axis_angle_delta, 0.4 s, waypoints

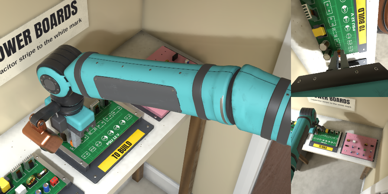R 738 208 38, 0 0 -100, -99 -14 0, 8. Camera 173 539 873, 48 -48 -73, -68 -73 3

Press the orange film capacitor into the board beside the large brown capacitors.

position: 0.0 0.1 -1.0; rotation: 0.95 -0.28 0.16 0.2; gripper: 0.0
